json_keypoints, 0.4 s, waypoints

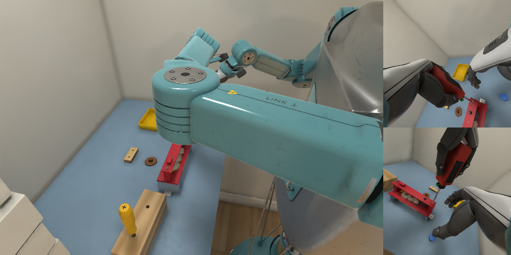R 404 -247 194, 0 27 -96, 100 7 2, 70, tips 15 4 125, 24 89 125, 7 89 125. L 476 -192 268, 3 -4 -100, -85 53 -5, 36, tips 15 -18 124, 24 -68 126, 6 -68 126. Base. Camera 254 418 657, 22 -74 -63, -96 -29 0
{"right": {"points": [403.5, -279.6, 309.9, 358.5, -250.0, 193.5, 448.7, -243.8, 195.3], "thumb": [15.3, 3.8, 124.6], "index": [24.1, 88.7, 125.2], "middle": [6.7, 89.5, 125.4]}, "left": {"points": [472.4, -187.3, 388.1, 452.8, -177.6, 266.9, 499.8, -207.1, 269.6], "thumb": [14.8, -17.6, 124.0], "index": [24.4, -68.3, 125.5], "middle": [6.2, -68.1, 125.6]}, "base": [0.0, 0.0, 0.000]}

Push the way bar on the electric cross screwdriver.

{"right": {"points": [402.6, -259.6, 283.9, 357.0, -261.2, 164.0, 447.4, -254.2, 163.8], "thumb": [15.4, 4.4, 124.7], "index": [24.0, 88.8, 125.1], "middle": [6.7, 89.4, 125.5]}, "left": {"points": [472.2, -187.0, 389.3, 458.9, -181.3, 268.5, 493.3, -202.9, 270.5], "thumb": [17.0, -50.4, 114.3], "index": [21.7, -49.0, 119.1], "middle": [5.3, -49.2, 117.2]}, "base": [0.0, 0.0, -0.001]}
